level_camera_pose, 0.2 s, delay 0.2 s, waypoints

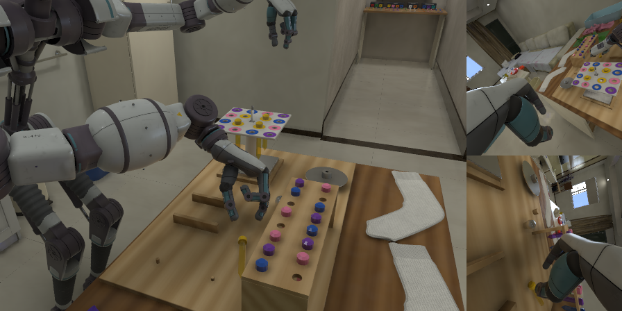R 27 497 686, 0 77 -64, 100 1 1, 20, tips 22 30 153, 23 87 154, 9 54 93. L 161 225 1294, 1 100 0, -63 0 78, 17, tips 22 -32 153, 23 -85 155, 9 -54 93. Base. Camera 571, 0 45 89, 100 1 0
R507624422500577436600501501020t500500500i500500500m500500500 L540556574501600500437500578017t500500500i500500500m500500500 B500500500

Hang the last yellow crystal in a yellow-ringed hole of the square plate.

R507624422496577436600500494021 L540556573501600500437501578017
